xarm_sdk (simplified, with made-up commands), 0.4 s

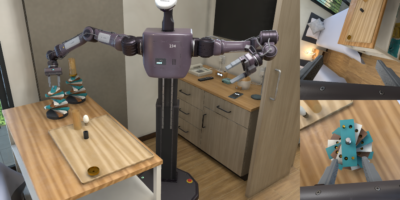R -25 -788 209, 41 12 -90, 28 -96 0, 49. L 386 332 473, 20 -84 -50, -55 33 -77, 110. Base. Camera 1786 101 951, -91 -11 -41, -12 99 0
right.set_servo_cartesian([-25.4, -787.7, 209.4, 179.9, -25.4, 16.5])
right.set_gripper_position(377)
left.set_servo_cartesian([386.5, 331.7, 472.7, -123.2, -23.6, -152.1])
left.set_gripper_position(850)
base.move(0.0, 0.0, 0.0)

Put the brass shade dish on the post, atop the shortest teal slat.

right.set_servo_cartesian([-24.6, -787.6, 209.6, 179.9, -25.3, 17.0])
right.set_gripper_position(584)
left.set_servo_cartesian([386.4, 331.7, 472.8, -123.3, -23.7, -152.1])
base.move(0.1, 0.0, 0.0)
